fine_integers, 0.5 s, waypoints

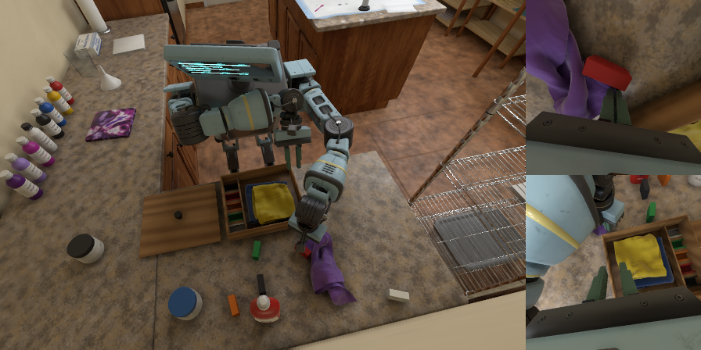R 466 116 1096, 56 -5 -82, -1 -100 5, 22. L 656 112 924, 0 0 -100, -70 -72 0, 2. Base. Camera 949 -45 1763, -57 7 -82, 19 98 -5
46595,11609,109593,29493,102,9125,2225,65632,11174,92358,29078,-11835,48,202,0,0,0

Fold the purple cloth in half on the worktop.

46674,11599,109552,29496,103,9115,2225,65567,11602,93853,29108,-11787,42,0,11,-37,0
